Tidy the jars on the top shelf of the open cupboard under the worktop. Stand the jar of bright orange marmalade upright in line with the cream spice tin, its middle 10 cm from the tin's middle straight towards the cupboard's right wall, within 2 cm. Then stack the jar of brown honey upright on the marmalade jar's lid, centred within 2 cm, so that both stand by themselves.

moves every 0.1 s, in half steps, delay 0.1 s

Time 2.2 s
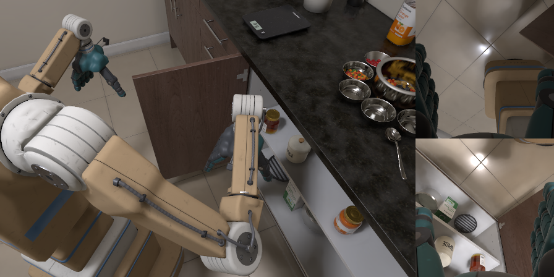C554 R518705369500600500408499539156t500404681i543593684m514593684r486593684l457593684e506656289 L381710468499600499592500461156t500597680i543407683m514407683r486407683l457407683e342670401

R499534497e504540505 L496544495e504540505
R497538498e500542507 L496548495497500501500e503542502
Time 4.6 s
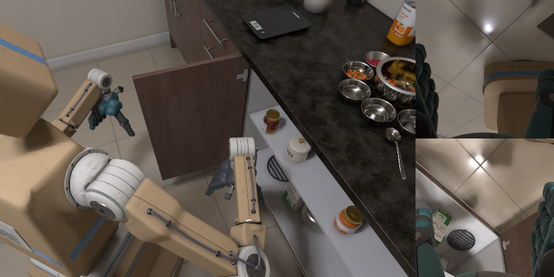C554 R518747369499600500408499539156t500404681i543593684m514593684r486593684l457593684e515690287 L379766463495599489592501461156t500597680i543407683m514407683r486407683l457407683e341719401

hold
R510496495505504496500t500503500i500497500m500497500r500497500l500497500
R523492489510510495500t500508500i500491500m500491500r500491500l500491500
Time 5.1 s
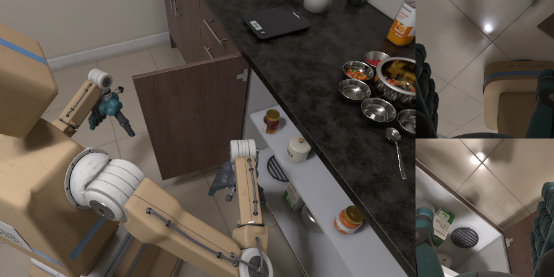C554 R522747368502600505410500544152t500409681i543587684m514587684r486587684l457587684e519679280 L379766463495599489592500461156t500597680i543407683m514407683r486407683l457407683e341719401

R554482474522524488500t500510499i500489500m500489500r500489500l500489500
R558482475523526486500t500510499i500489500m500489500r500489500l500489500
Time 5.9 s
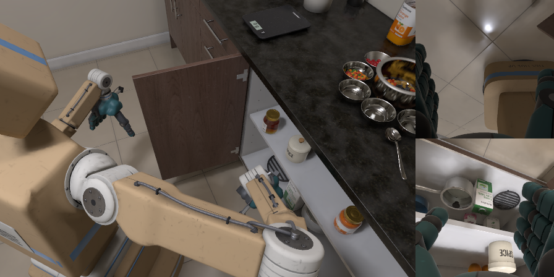C554 R548741358532591528434500575104t500432681i543562684m514562684r486562684l457562684e528622280 L379766463495599489592501461156t500597680i543407683m514407683r486407683l457407683e341719401

R551480475514524481500t500504500e504458543
R555478475514524478500t500504500i500499500m500499500r500499500l500499500e497514482
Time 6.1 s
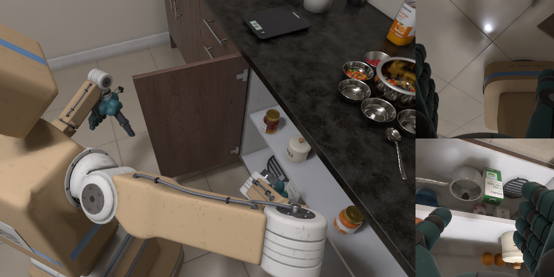C554 R554740355541586530441500581099t500435681i543560684m514560684r486560684l457560684e528617285 L379766463495599489592501461156t500597680i543407683m514407683r486407683l457407683e341719401

R560478471514526478500t500501500i500499500m500499500r500499500l500499500e488562432
R560478471512528477500t500502500e481586420
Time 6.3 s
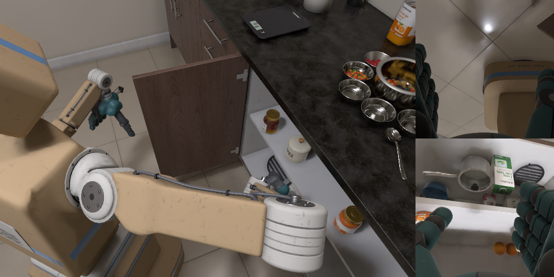C554 R561739353550581530449500586097t500437681i543559684m514559684r486559684l457559684e527623278 L379767463495599489592501461156t500597680i543407683m514407683r486407683l457407683e341719401

R560480471510526476500t500508500i500496500m500496500r500496500l500496500e478600425
R559482473509526475500t500501500i500500499m500500499r500500499l500500499e472608435
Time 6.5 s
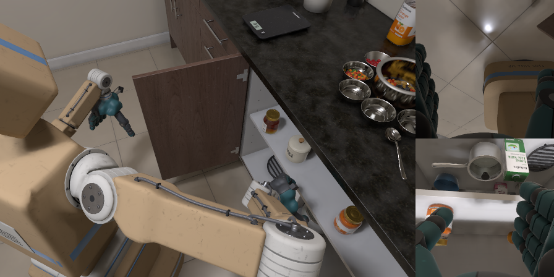C554 R568737350560575527459500591096t500437681i543559684m514559684r486559684l457559684e525632271 L379766462495599489592501461156t500597680i543407683m514407683r486407683l457407683e341719401

R558482475509526475500i500500499m500500499r500500499l500500499e470616449
R560484476509528475500t500498500i500501500m500501500r500501500l500501500e469618462
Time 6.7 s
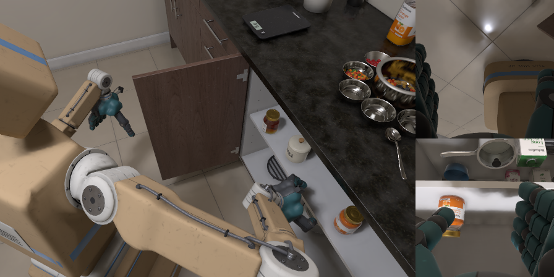C554 R575736348569569523468500595092t500440681i543558683m514558683r486558683l457558683e522642266 L379766463495599489592500461156t500597680i543407683m514407683r486407683l457407683e341719401

R560486476507526474500e467620477
R556488478505524473500e468616492
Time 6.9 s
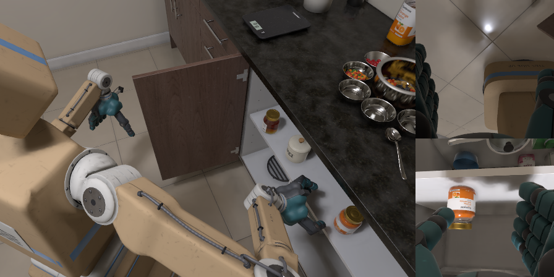C554 R583734345577561517478500598093t500439681i543558683m514558683r486558683l457558683e519653263 L379766463495599489592500461156t500597680i543407683m514407683r486407683l457407683e341719401

R548488483503522476500e472602504
R540488485503520480500
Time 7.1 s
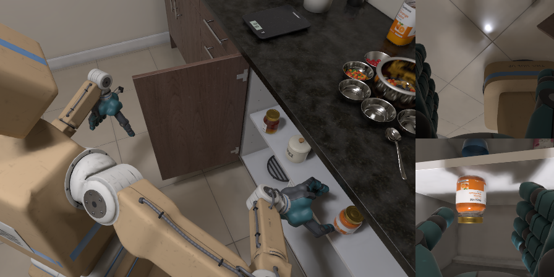C554 R589733343584554511487500599094t500439681i543558683m514558683r486558683l457558683e517663263 L379767462495599489592501461156t500597680i543407683m514407683r486407683l457407683e341719401

R528490489502514485500
R519494493499508490500
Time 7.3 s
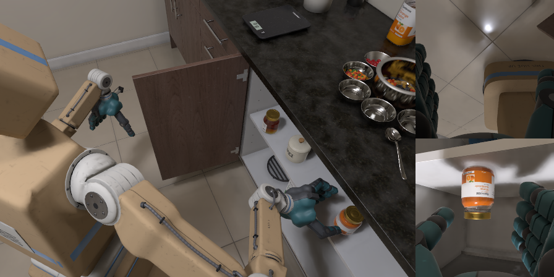C554 R593732341587548505494500600094t500439681i543558683m514558683r486558683l457558683e515668264 L379766463495599489592501461156t500597680i543407683m514407683r486407683l457407683e341719401

R509494496499504494500
hold
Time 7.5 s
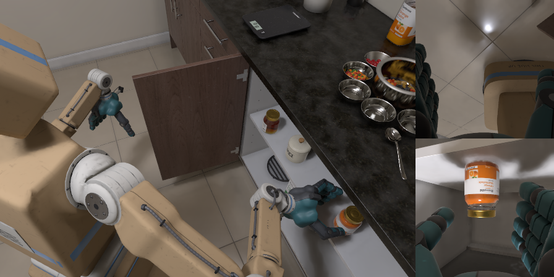C554 R595732341589546503496501600094t500439681i543558683m514558683r486558683l457558683e515671265 L379766463495599489592501461156t500597680i543407683m514407683r486407683l457407683e341719401

R498494499501500498500
hold
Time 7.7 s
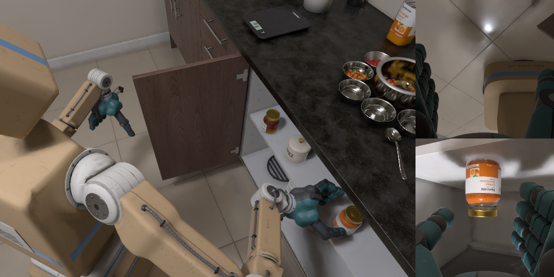C554 R596732341589545503497500600094t500439681i543558683m514558683r486558683l457558683e515671265 L379766463495599489592501461156t500597680i543407683m514407683r486407683l457407683e341719401

R498496499
R505504496
R513512494
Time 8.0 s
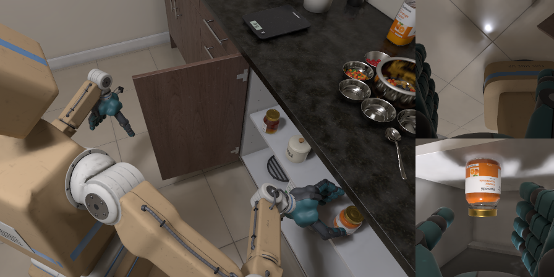C554 R596732341589545503497500600094t500439681i543558683m514558683r486558683l457558683e514672265 L379766463495599489592501461156t500597680i543407683m514407683r486407683l457407683e341719401

R523522493
R531526496
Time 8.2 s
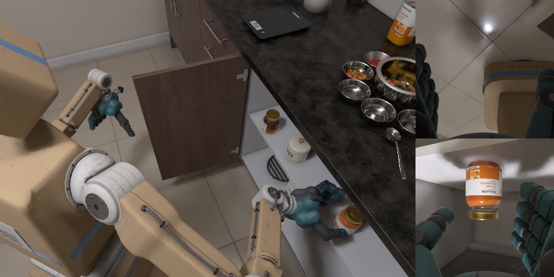C554 R598734340589545503497500600094t500439681i543558683m514558683r486558683l457558683e513674266 L379766463495599489592501461156t500597680i543407683m514407683r486407683l457407683e341719401

R532526498
R531522500
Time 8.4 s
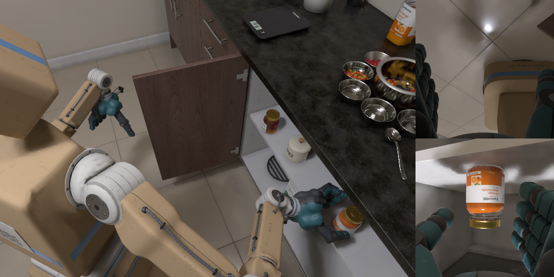C554 R602738340589545503497500600094t500439681i543558683m514558683r486558683l457558683e513678268 L379766463495599489592501461156t500597680i543407683m514407683r486407683l457407683e341719401

R523516500
R514510500
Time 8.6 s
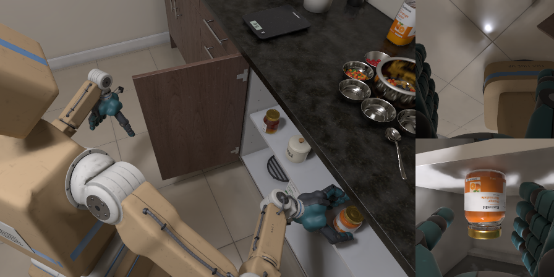C554 R605741340589545503497500600094t500439681i543558683m514558683r486558683l457558683e512681269 L379766463495599489592501461156t500597680i543407683m514407683r486407683l457407683e341719401

R507502500
R501498498
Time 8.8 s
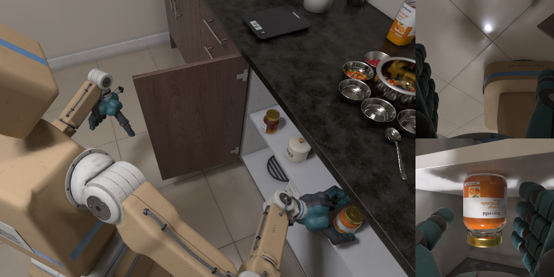C554 R607742340589545503497500600094t500439681i543558683m514558683r486558683l457558683e512682270 L379766463495599489592501461156t500597680i543407683m514407683r486407683l457407683e341719401

hold
Rt500501500i500498500m500498500r500498500l500498500
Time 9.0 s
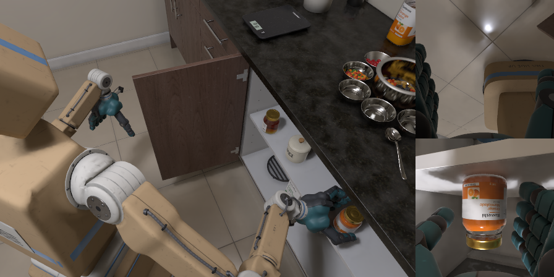C554 R607742340589545503497500600094t500439681i543558683m514558683r486558683l457558683e512682270 L379766463495599489592501461156t500597680i543407683m514407683r486407683l457407683e341719401

Rt500504500i500495500m500495500r500495500l500495500
Ri500495500m500495500r500495500l500495500
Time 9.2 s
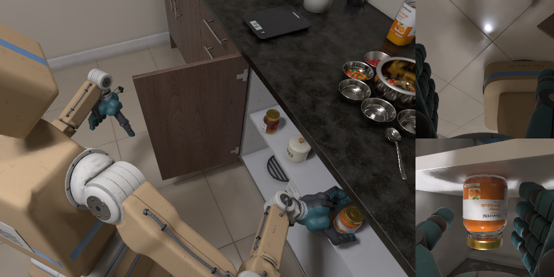C554 R607742340589545503497500600091t500439681i543557683m514557683r486557683l457557683e512682270 L379766463495599489592501461156t500597680i543407683m514407683r486407683l457407683e341719401

Rt500504500i500495500m500495500r500495500l500495500
Rt500505500i500495500m500495500r500495500l500495500
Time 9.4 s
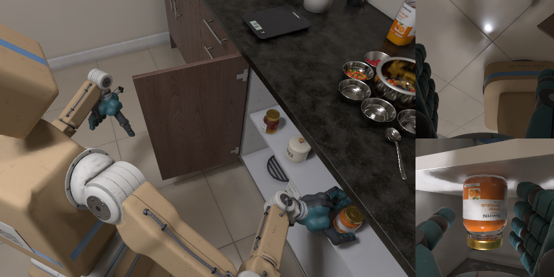C554 R607742340589545503497500600086t500442681i543554683m514554683r486554683l457554683e512682270 L379766463495599489592501461156t500597680i543407683m514407683r486407683l457407683e341719401

Ri500495500m500495500r500495500l500495500
Rt500505500i500495500m500495500r500495500l500495500
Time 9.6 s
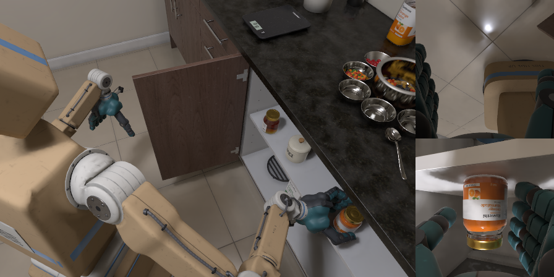C554 R607742340589545503497500600081t500444681i543551683m514551683r486551683l457551683e512682270 L379766463495599489592501461156t500597680i543407683m514407683r486407683l457407683e341719401

Rt500505500i500495500m500495500r500495500l500495500
Rt500505500i500495500m500495500r500495500l500495500
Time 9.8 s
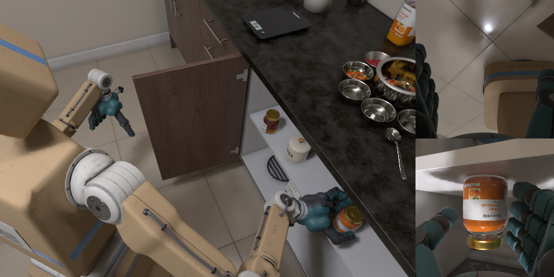C554 R607742340589545503497500600076t500446681i543548684m514548684r486548684l457548684e512682270 L379766463495599489592501461156t500597680i543407683m514407683r486407683l457407683e341719401

Rt500505500i500495500m500495500r500495500l500495500
Rt500505500i500495500m500495500r500495500l500495500
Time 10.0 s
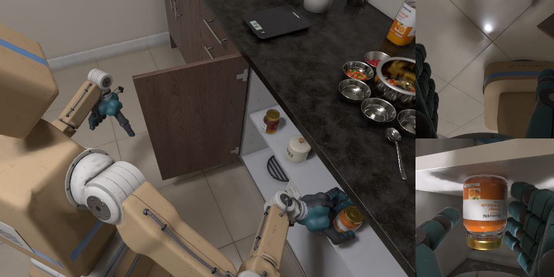C554 R607742340589545503497500600071t500448681i543545684m514545684r486545684l457545684e512682270 L379766463495599489592501461156t500597680i543407683m514407683r486407683l457407683e341719401

Rt500505500i500495500m500495500r500501500l500495500
Rt500505500i500495500m500495500r500502500l500495500
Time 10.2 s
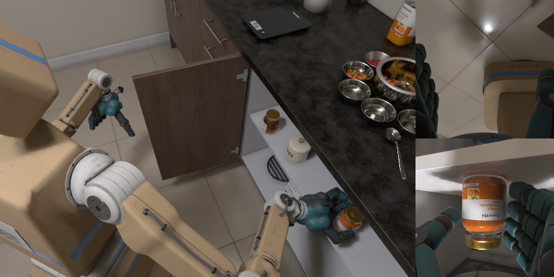C554 R607742340589545503497500600066t500451681i543543684m514543684r486543684l457543684e512682270 L379766463495599489592501461156t500597680i543407683m514407683r486407683l457407683e341719401

Rt500505500i500495500m500495500l500495500
Rt500500499i500495500m500495500l500495500
Rt500499500i500495500m500495500l500495500
Ri500495500m500495500l500495500
